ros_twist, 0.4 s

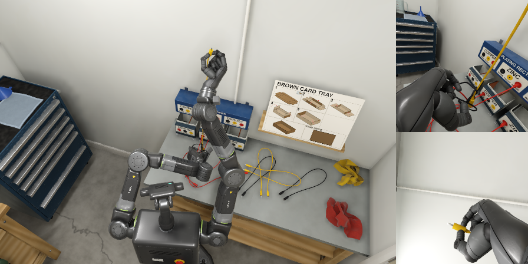R 489 -151 924, 62 44 65, 58 -82 -1, 1, tips 19 35 106, 19 56 107, 7 45 63, -10 43 56, -22 42 50. L 469 -122 284, 69 -32 -64, -42 -91 0, 14, tips 17 -26 107, 18 -67 108, 6 -43 74, -10 -40 66, -21 -39 60. Base. Camera -370 -179 1602, 59 5 -81, 7 -100 -1

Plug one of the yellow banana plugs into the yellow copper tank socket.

right_twist: {linear: {x: 0.000, y: 0.000, z: 0.000}, angular: {x: 0.00, y: 0.00, z: 0.00}}
right_gripper: {position: 0.000}
right_thumb: {thumb_x: 0.000, thumb_y: 0.000, thumb_z: 0.000}
right_index: {index_x: 0.000, index_y: 0.000, index_z: 0.000}
right_middle: {middle_x: 0.000, middle_y: 0.000, middle_z: 0.000}
right_ring: {ring_x: 0.000, ring_y: 0.000, ring_z: 0.000}
right_little: {little_x: 0.000, little_y: 0.000, little_z: 0.000}
left_twist: {linear: {x: 0.062, y: -0.027, z: -0.050}, angular: {x: -0.02, y: 0.02, z: 0.00}}
left_gripper: {position: 0.014}
left_thumb: {thumb_x: 0.000, thumb_y: 0.000, thumb_z: 0.000}
left_index: {index_x: 0.000, index_y: 0.000, index_z: 0.000}
left_middle: {middle_x: 0.000, middle_y: 0.000, middle_z: 0.000}
left_ring: {ring_x: 0.000, ring_y: 0.000, ring_z: 0.000}
left_little: {little_x: 0.000, little_y: 0.000, little_z: 0.000}
cmd_vel: {linear: {x: 0.000, y: 0.000}, angular: {z: 0.000}}
